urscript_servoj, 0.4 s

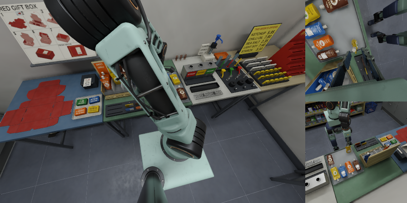R joints -54 34 -63 126 -138 -47 57, 403 5 198, -2 -1 -100, -100 6 2, 40. Torso joints 439. Base. Camera -16 121 758, 49 -10 -87, -20 -98 0
servoj([-0.9368, 0.5970, -1.0941, 2.1964, -2.4013, -0.8124, 0.9876])
rq_move(181)
set_torso([0.439])
set_base([0.000, 0.000, 0.0000])

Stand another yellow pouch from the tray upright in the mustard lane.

servoj([-0.9266, 0.5582, -1.0741, 2.2165, -2.4144, -0.7743, 0.8743])
set_base([0.000, 0.000, 0.0001])
